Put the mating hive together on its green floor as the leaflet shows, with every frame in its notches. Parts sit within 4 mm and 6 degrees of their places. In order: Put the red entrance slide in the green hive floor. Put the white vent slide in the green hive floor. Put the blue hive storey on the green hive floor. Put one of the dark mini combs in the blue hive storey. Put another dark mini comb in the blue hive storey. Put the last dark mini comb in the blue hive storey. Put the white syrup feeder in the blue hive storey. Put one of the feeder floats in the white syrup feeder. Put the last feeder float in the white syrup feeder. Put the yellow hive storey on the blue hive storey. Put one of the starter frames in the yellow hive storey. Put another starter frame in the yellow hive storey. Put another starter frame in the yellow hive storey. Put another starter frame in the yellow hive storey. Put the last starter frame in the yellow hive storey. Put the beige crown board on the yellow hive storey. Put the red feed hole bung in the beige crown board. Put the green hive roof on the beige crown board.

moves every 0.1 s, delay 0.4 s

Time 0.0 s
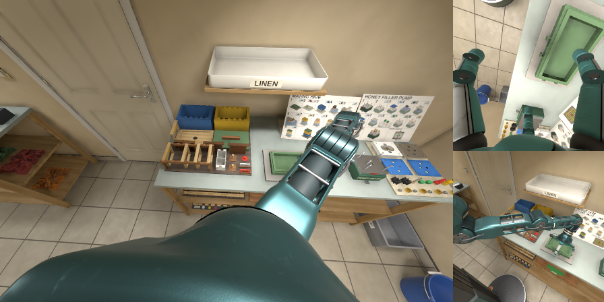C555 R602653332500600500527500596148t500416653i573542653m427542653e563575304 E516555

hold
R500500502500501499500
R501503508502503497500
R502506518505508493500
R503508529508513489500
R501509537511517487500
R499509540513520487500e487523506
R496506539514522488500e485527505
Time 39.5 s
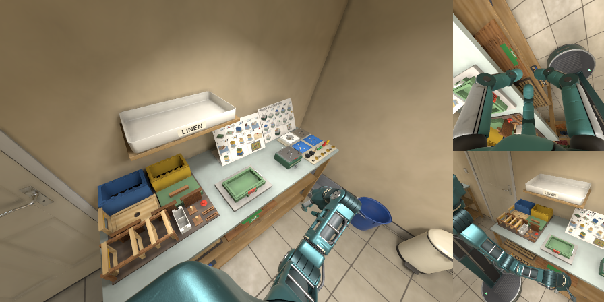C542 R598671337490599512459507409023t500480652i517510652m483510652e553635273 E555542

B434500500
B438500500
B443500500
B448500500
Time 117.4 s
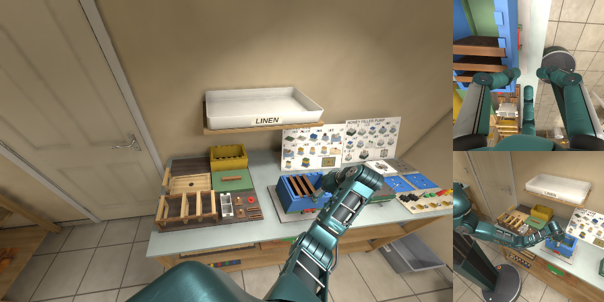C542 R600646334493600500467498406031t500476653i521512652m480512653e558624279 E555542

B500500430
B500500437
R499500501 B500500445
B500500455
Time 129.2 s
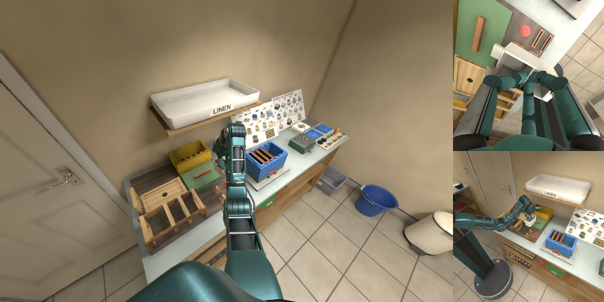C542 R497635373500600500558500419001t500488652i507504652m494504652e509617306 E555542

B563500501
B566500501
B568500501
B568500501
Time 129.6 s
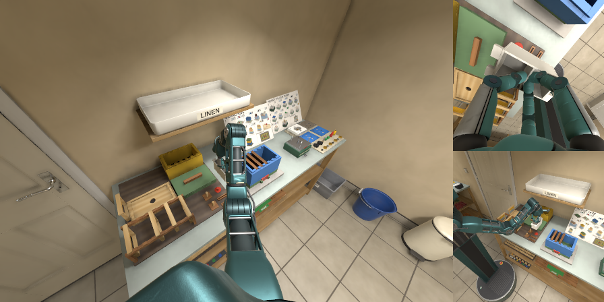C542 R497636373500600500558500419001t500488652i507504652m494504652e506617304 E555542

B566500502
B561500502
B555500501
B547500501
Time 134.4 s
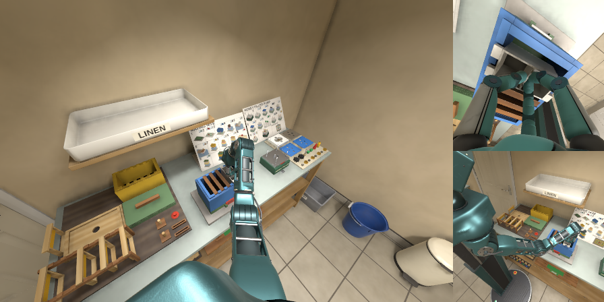C542 R505655378498600500559502419001t500488652i507504652m494504652e514622302 E555542

hold
R500500499t500504498i494497497m507496496
Rt500502499i498499499m502499499
Rt500499500i501500500m499500500
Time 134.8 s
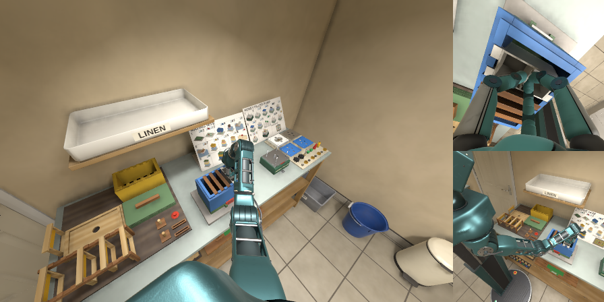C542 R505657378498600500559502419001t500488652i507504652m494504652e514622301 E555542

Rt500499500i501501500m499501500
Rt500498500i502501500m498501500
Rt500498500i502501500m498501500
Rt500498500i502501500m498501500
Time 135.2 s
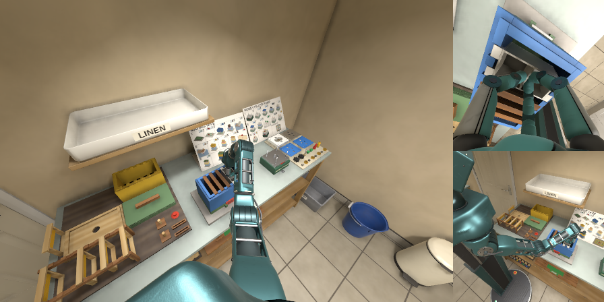C542 R505657378498600500559502419004t500487652i508504652m493504653e514622301 E555542

Rt500499500i502501500m498501500
Rt500501500i502501500m498501500
Rt500502500i502501500m498501500
Ri502501500m498501500
hold
Ri502501501m498501501
R500499500i503501501m498501501
R500494500
R500489500m498501501
R500487500i500500501m500500501
R500489500i501500500m498501500
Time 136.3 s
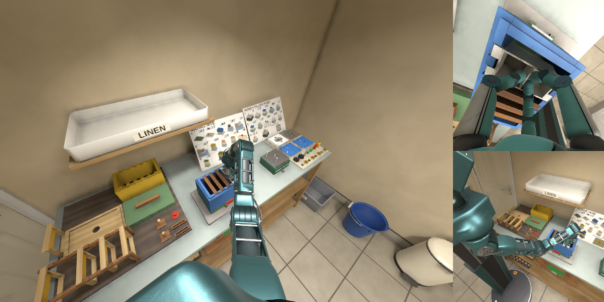C542 R505657378498600501559502419007t500486653i510505651m491505651e514622301 E555542

R500493500
hold
R500499500
hold
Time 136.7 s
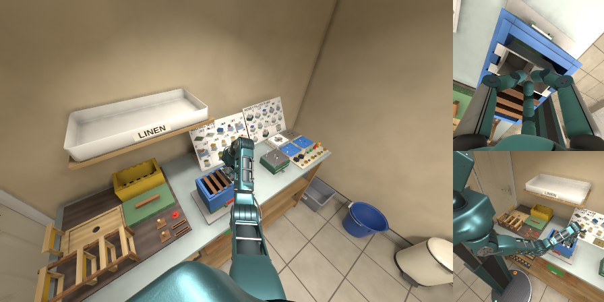C542 R505654378498600500559502419010t500486652i512507652m489506653e514621302 E555542

hold
Rt500499500
R499495499t500495500i504502500m496502500
R496485498
R488481493500498500500
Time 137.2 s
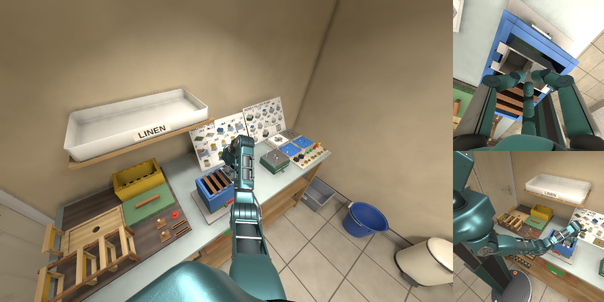C542 R505652378498600500559502419012t500486653i512507652m488507652e514620303 E555542

R478486487500496500500
R467494481500494500500
R458500476500493500500
R453503473499492499500
R452504473499492499500
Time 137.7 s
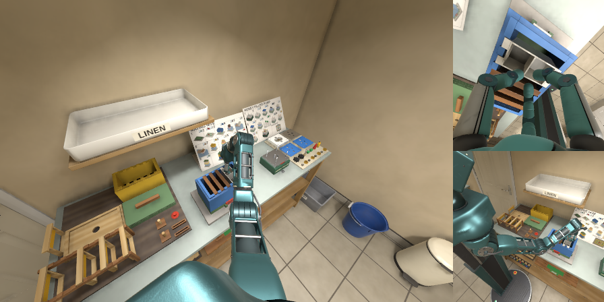C542 R503647377498600501560502420020t500481653i515509652m484509652e513620303 E555542

R452504473500492500500
R453504473500492500500
R453504473500492500500
R452504473499492500500
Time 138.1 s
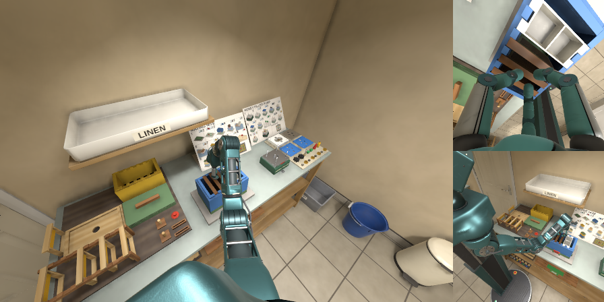C542 R486646367498600500567501426021t500481653i516509652m484509652e505625299 E555542

R452504473499492500500
R452504472499492500500
R452504472500492500500
R453503473500492500500
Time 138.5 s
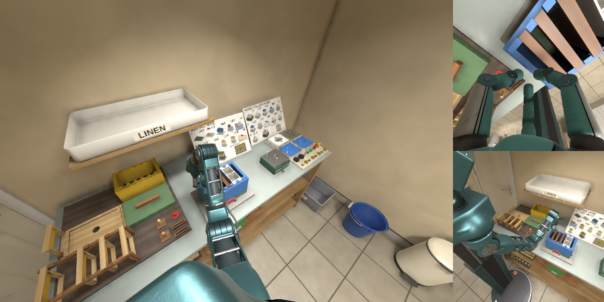C542 R466648355499600501576501435021t500481653i516509652m484509652e495629292 E555542

R453504473500492501500
R453505474500492501500
R456513475500492500500
R462524478500493500500
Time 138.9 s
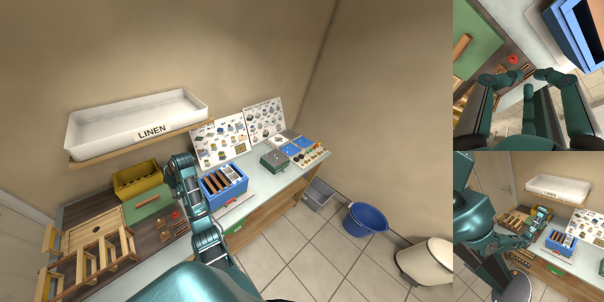C542 R446649343500600500583500444021t500481653i516509652m484509652e485631286 E555542

R473534484500495500500
R486539491
R495537497
R499533499
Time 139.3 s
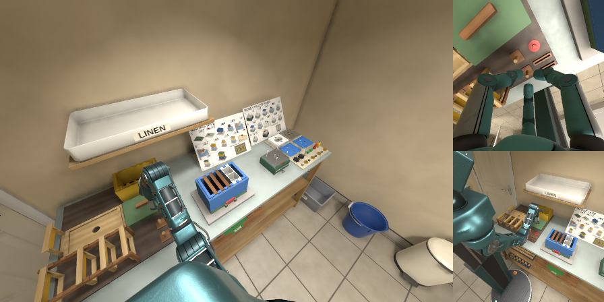C542 R426652332500600500589500454021t500481653i516509652m484509652e476631281 E555542

R500527500
R500523500
R500516500
R500508500
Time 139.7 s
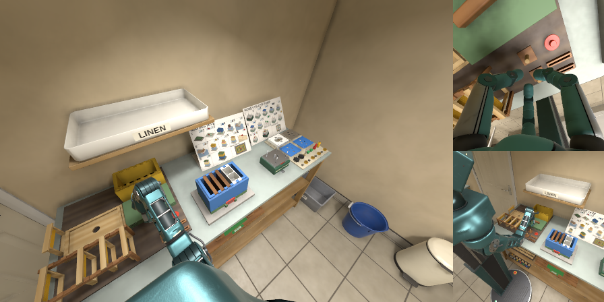C542 R418668327500600500591500458021t500481653i516509652m484509652e475635275 E555542

hold
hold
hold
hold
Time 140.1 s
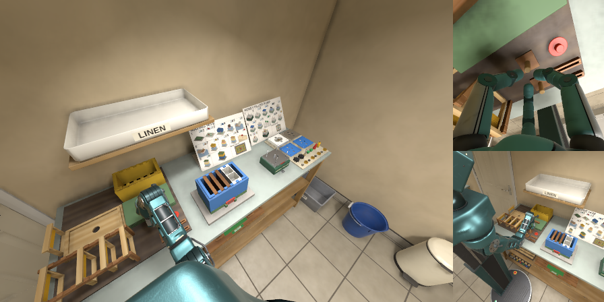C542 R418678327500600500591500458021t500481653i516509652m484509652e477637273 E555542

R500504500
R499509501
R499511501
R499510501
R500510500
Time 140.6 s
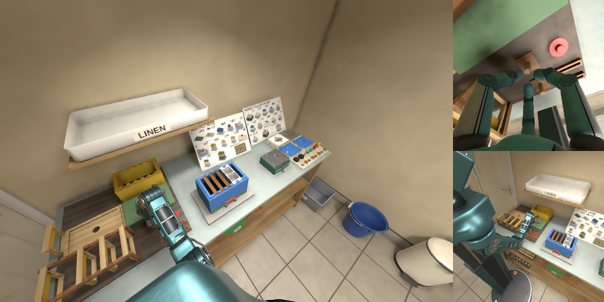C542 R418678327500600500591500458021t500481653i516509652m484509652e477637273 E555542

R500508500
R500505500
R500501500
hold
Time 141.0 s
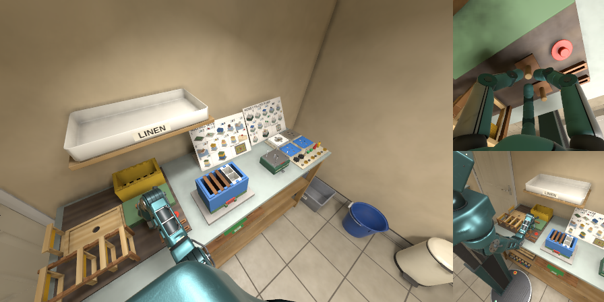C542 R418683328500600500591500458021t500481653i516509652m484509652e477637272 E555542

hold
hold
Rt500503500i498499500m502499500
Rt500505500i496498500m504498500
Rt500505500
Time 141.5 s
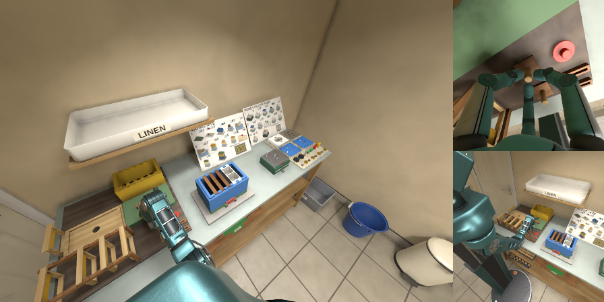C542 R418685328500600500591500458021t500481653i516509652m484509652e478638272 E555542

Rt500505500i496498500m504497500
Rt500505500i496498500m504497500
Rt500501500i500500501m504497500
Rt500502499i499500499m501499499
Rt500505497i495497497m505497497
Ri494496496
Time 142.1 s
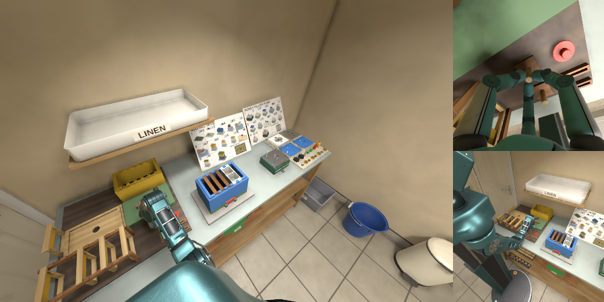C542 R418685328500600500591500458012t500486653i513507652m487507653e478638272 E555542

hold
hold
R500489500i495497498
R500475500
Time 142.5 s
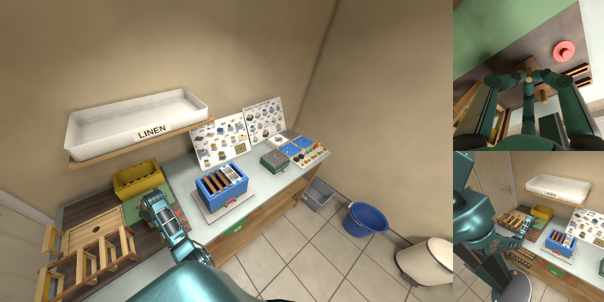C542 R418685328500600500591500458010t500487653i512507652m489506653e478638272 E555542

R500460500
R501452500
R505448504
R512449508t500505498i494496497m506497497
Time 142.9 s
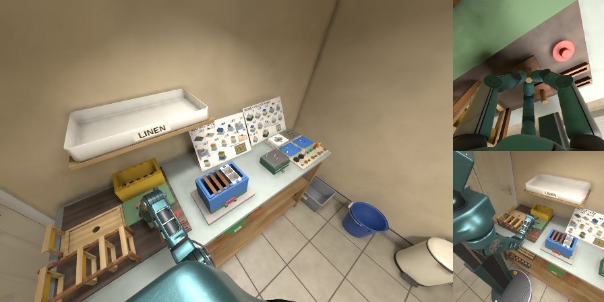C542 R418683328500600500591500458009t500488652i512507652m489506652e478637272 E555542

R523456515t500506498i493496497
R533465522m507496496
R540476527t500506497i493496496
R544484529
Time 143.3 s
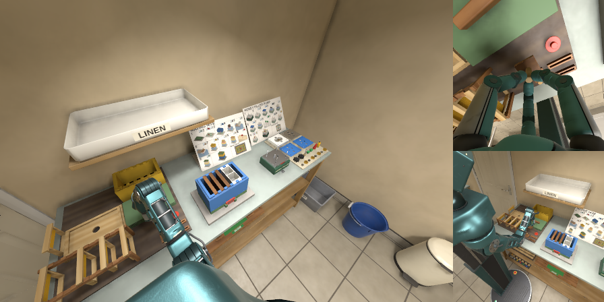C542 R419664328499600500591501458009t500488652i512507652m489506652e475634276 E555542

R546489530
R546489530
R545489530
R545489530t500504498i495497498m504498498
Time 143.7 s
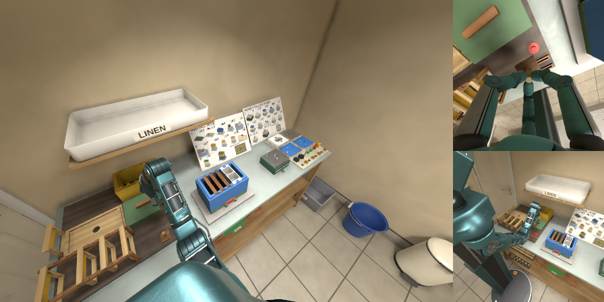C542 R431648337499600500591501458009t500488653i512507652m489506652e478629285 E555542

R545490530
R546490530
R546489530
R545489530
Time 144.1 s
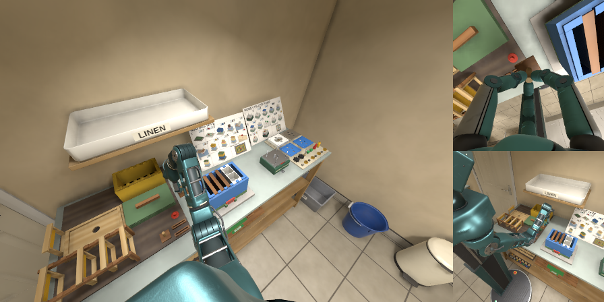C542 R450644350499600500591500458008t500488652i512507652m489506652e487626294 E555542

R545489530
R545489530
R544490529
R542494528
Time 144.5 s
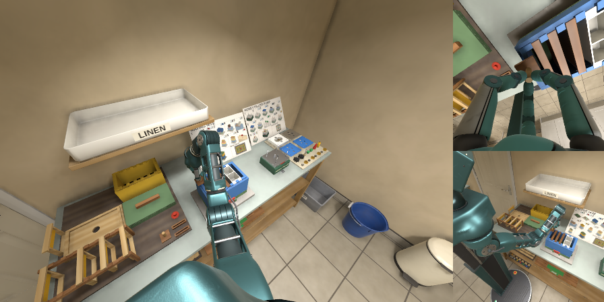C542 R467640361500600500591500458009t500488652i512507652m489506652e497619302 E555542

R536506523
R528518518
R516524510i494496497m505497497
R506522504t500505498i493495496m506497497
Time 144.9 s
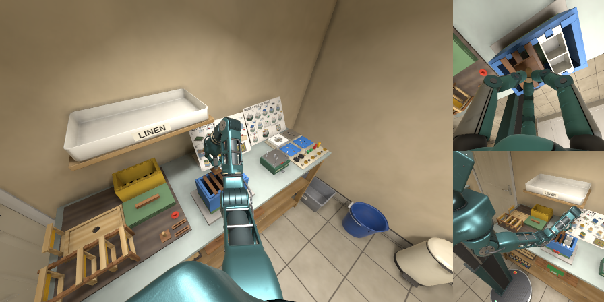C542 R486635374500600499591500458009t500488652i512507652m489506652e508608311 E555542

R500514501i493495496m506497497
Ri493495496m506497497
Ri494495497m506497497
hold
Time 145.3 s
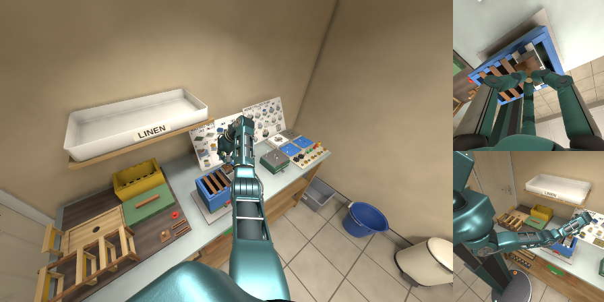C542 R501641384499600499591500458009t500488652i512507652m489506652e514602314 E555542

hold
R500500499502499501500
R499500498503498501500
R500506498
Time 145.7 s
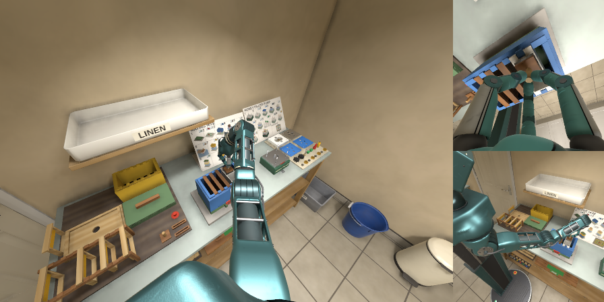C542 R501644384500600500591500458009t500488653i512507652m489506652e515603313 E555542

R500512499
R500518499
R500519500
R500517500i493495496
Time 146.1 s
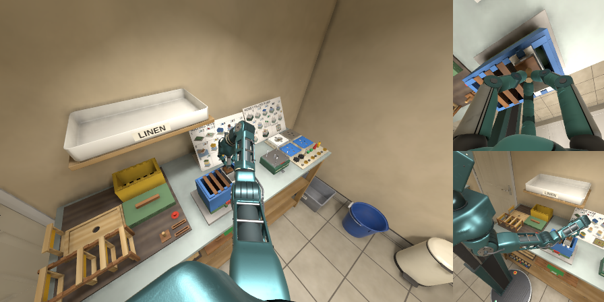C542 R501644384499600502591502459009t500488653i512507652m489506652e515605312 E555542

R500514500
R500512499
R500509500501500500500
R500505500
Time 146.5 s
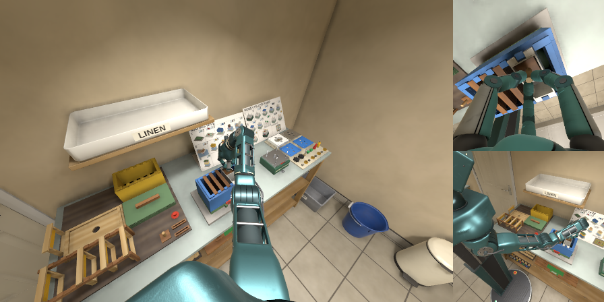C542 R501651384499600502592502460009t500488653i512507652m489506652e515608311 E555542

hold
hold
Rt500503499i497497499m503498499
Rt500499500i499500500m501500500
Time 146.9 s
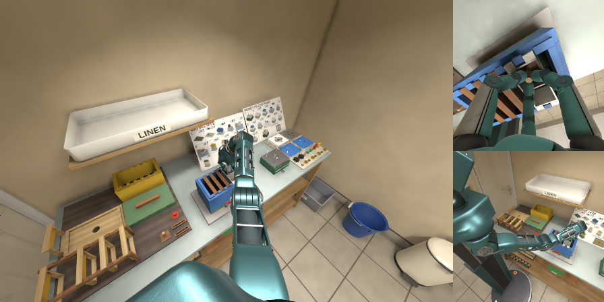C542 R501656384499600503592502460009t500488653i512507652m489506652e515610310 E555542

Ri501500500m499500500
Rt500498500i501501500m498501500
Rt500498500i502501500
Ri502501500m498501500
Ri503501500m498501500
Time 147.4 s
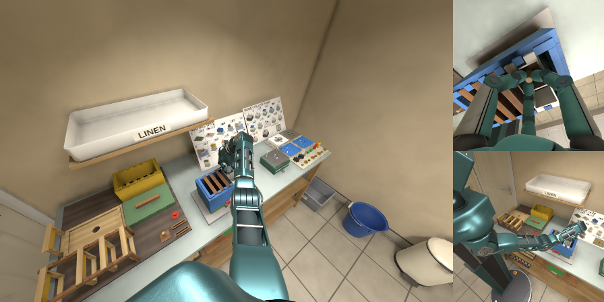C542 R501657384499600503592502460010t500487653i512507653m489506653e515610310 E555542

Rm498501500
Ri503502500m497502500
hold
hold
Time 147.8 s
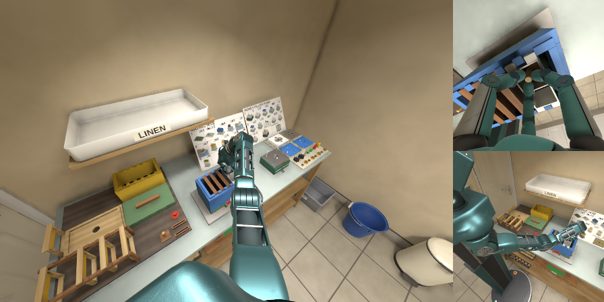C542 R501656384499600503592502460013t500485653i513507652m488507652e515610310 E555542

Ri503502501
hold
R500494500t500496499i506503501m495503501
R500484500i506504502m494503502
R496474496t500497500i503502501m497502501
R488470488i499499500m500500501
R478476479499500500500m502499500
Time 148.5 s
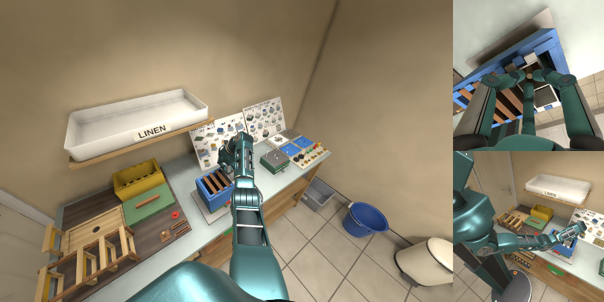C542 R501656384499600503592502460015t500485653i514508651m487508651e515610310 E555542

R470490471
R465502466i498499500
R463507464
R462507463499500500500
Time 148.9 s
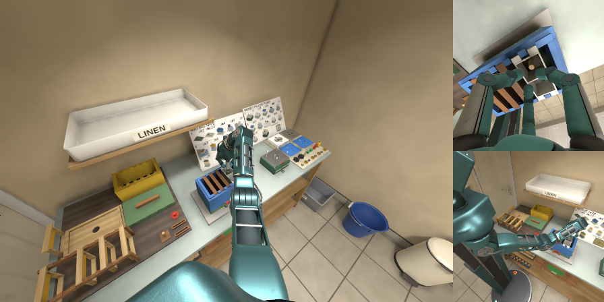C542 R498647382499600503592503460024t500481653i519511653m482510653e513610309 E555542

R461508462
R461508462
R460508462498501500500
R461508462
